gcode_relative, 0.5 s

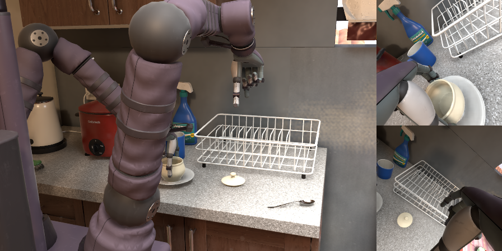R 477 -328 307, 0 0 -100, 100 0 0, 82, tips 15 -25 137, 15 109 141, 6 35 80, -9 32 70, -22 32 63. L 529 -79 48, 0 0 -100, -97 -26 0, 81, tips 15 5 140, 24 -91 141, 6 -91 140, -9 -36 58, -23 -35 52. Camera -568 -571 545, 89 35 -28, 35 -93 -3

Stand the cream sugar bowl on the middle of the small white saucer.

T1 G91 G1 X0.0 Y0.0 Z0.0 A0.0 B0.0 C0.0 S82.4
T2 G91 G1 X0.9 Y-0.3 Z-0.6 A0.0 B0.0 C0.0 S103.0
T2 M100 (thumb) -1.0 30.6 -1.2
T2 M100 (index) 0.8 -20.9 0.1
T2 M100 (middle) -0.1 -20.9 1.0
T2 M100 (ring) 0.0 2.1 5.0
T2 M100 (little) 1.0 2.0 4.1
